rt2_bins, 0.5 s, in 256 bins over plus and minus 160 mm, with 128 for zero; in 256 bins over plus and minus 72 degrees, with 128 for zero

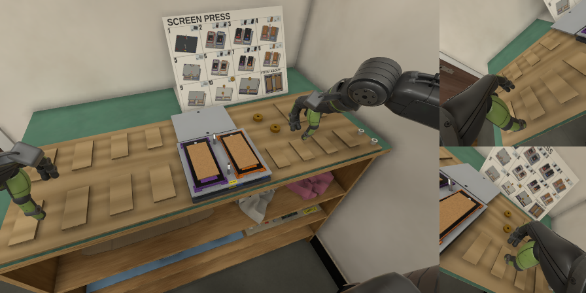R 437 -373 78, 0 1 -100, 100 1 0, 23, tips 15 28 124, 24 66 126, 6 66 125, -9 40 66, -21 39 59. L 420 221 106, 0 0 -100, -100 0 0, 76, tips 15 -1 124, 24 -92 125, 7 -92 125, -10 -40 66, -22 -39 59. Base. Head -19 46. Camera 97 -27 466, 66 -22 -72, -32 -95 0

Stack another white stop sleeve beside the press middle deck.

0 124 44 128 128 128 67 193 128 128 128 128 128 128 128 128 128 128 128 128 128 128 128 128 128 128 128 128 128 53 128 128 128 128 128 128 128 128 128 128 128 128 128 128 128 128 128 128 128 128
